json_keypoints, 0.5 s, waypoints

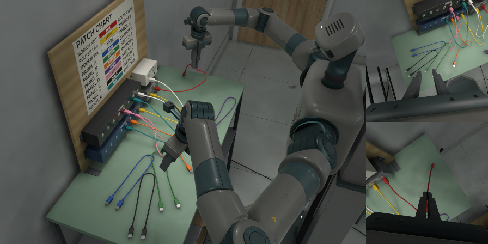R 618 -369 153, 7 -6 -100, -67 -74 0, 4. L 473 336 259, 35 -10 -93, -26 -96 1, 36. Base. Camera 211 977 1054, 24 -70 -67, -94 -34 2
{"right": {"points": [609.8, -362.6, 272.2, 625.9, -360.6, 152.7, 609.8, -378.2, 152.6]}, "left": {"points": [430.4, 348.3, 370.1, 465.5, 309.1, 258.7, 480.2, 363.1, 258.4]}, "base": [0.0, 0.0, 0.000]}

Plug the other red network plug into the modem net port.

{"right": {"points": [560.6, -316.3, 183.6, 575.5, -315.1, 64.1, 562.1, -329.9, 63.9]}, "left": {"points": [429.9, 348.5, 370.2, 465.1, 309.3, 258.8, 479.8, 363.3, 258.5]}, "base": [0.2, 0.0, 0.000]}
